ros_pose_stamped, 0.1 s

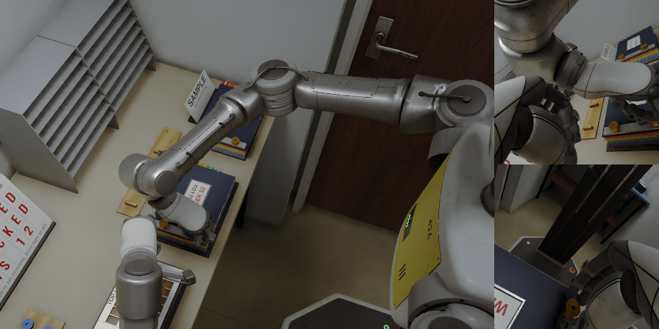R 556 -10 68, 0 0 -100, -100 8 0, 23, tips 15 31 134, 26 70 136, 6 71 135, -11 44 71. L 618 90 161, 13 -23 -96, -49 83 -27, 0, tips 25 -69 94, 24 -58 110, 6 -43 69, -11 -41 63. Base. Camera 346 483 1128, 12 -56 -82, -95 -31 8
right_pose: {position: {x: 0.5564, y: -0.0097, z: 0.0675}, orientation: {x: 0.678, y: -0.735, z: 0.000, w: 0.001}}
right_gripper: {position: 0.0229}
right_thumb: {thumb_x: 0.0154, thumb_y: 0.0312, thumb_z: 0.1342}
right_index: {index_x: 0.0256, index_y: 0.0699, index_z: 0.1356}
right_middle: {middle_x: 0.0064, middle_y: 0.0708, middle_z: 0.1353}
right_ring: {ring_x: -0.0107, ring_y: 0.0436, ring_z: 0.0713}
left_pose: {position: {x: 0.6181, y: 0.0903, z: 0.1605}, orientation: {x: -0.259, y: 0.956, z: -0.131, w: 0.034}}
left_gripper: {position: 0.0000}
left_thumb: {thumb_x: 0.0253, thumb_y: -0.0689, thumb_z: 0.0937}
left_index: {index_x: 0.0239, index_y: -0.0583, index_z: 0.1101}
left_middle: {middle_x: 0.0058, middle_y: -0.0433, middle_z: 0.0693}
left_ring: {ring_x: -0.0109, ring_y: -0.0411, ring_z: 0.0630}
base: {forward: 0.0000, left: 0.0000, turn_left: 0.000}

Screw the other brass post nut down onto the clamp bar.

right_gripper: {position: 0.0137}
right_thumb: {thumb_x: 0.0164, thumb_y: 0.0362, thumb_z: 0.1342}
right_index: {index_x: 0.0256, index_y: 0.0643, index_z: 0.1356}
right_middle: {middle_x: 0.0064, middle_y: 0.0658, middle_z: 0.1353}
right_ring: {ring_x: -0.0107, ring_y: 0.0436, ring_z: 0.0714}
left_thumb: {thumb_x: 0.0238, thumb_y: -0.0649, thumb_z: 0.1022}
left_index: {index_x: 0.0230, index_y: -0.0501, index_z: 0.0754}
left_middle: {middle_x: 0.0059, middle_y: -0.0431, middle_z: 0.0693}
base: {forward: -0.0001, left: -0.0001, turn_left: 0.000}
